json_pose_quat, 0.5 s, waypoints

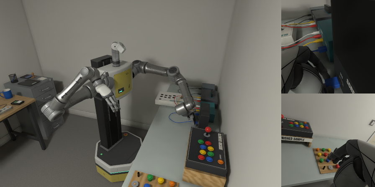R 381 -382 333, 18 18 -97, 94 -33 12, 104, tips 9 -10 133, 25 112 135, 7 113 135, -11 113 131. L 737 143 34, 46 13 -88, 32 -95 2, 6, tips 17 -35 122, 19 -65 123, 7 -49 67, -11 -47 60. Base. Camera 1080 -1024 904, -53 71 -47, 80 60 -1
{"right": {"position": [0.381, -0.382, 0.333], "rotation": [0.019, -0.805, -0.579, -0.126], "gripper": 0.104, "thumb": [0.009, -0.010, 0.133], "index": [0.025, 0.112, 0.135], "middle": [0.007, 0.113, 0.135], "ring": [-0.011, 0.113, 0.131]}, "left": {"position": [0.737, 0.143, 0.034], "rotation": [0.029, -0.956, -0.159, -0.245], "gripper": 0.006, "thumb": [0.017, -0.035, 0.122], "index": [0.019, -0.065, 0.123], "middle": [0.007, -0.049, 0.067], "ring": [-0.011, -0.047, 0.060]}, "base": [0.000, 0.000, 0.000]}

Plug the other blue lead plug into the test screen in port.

{"right": {"position": [0.381, -0.381, 0.333], "rotation": [0.019, -0.806, -0.579, -0.126]}, "left": {"position": [0.744, 0.145, 0.032], "gripper": 0.000, "thumb": [0.021, -0.066, 0.107], "index": [0.025, -0.038, 0.106], "ring": [-0.011, -0.045, 0.061]}}
